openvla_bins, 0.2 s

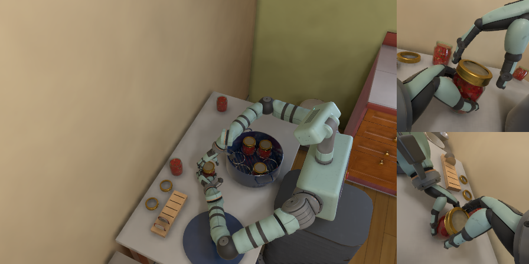R 53 172 1709, 4 64 76, -96 25 -15, 76, tips 13 -5 105, 18 84 105, 4 84 105. L 53 208 1752, 37 -38 85, 92 28 -28, 59, tips 13 -4 105, 18 -75 105, 4 -77 105. Base. Camera 2345, -4 -65 -76

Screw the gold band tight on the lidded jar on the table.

128 128 128 124 76 67 242 128 128 128 128 128 128 128 128 128 128 128 128 128 128 128 141 128 128 128 128 128 128 128 128 128 128 128 128
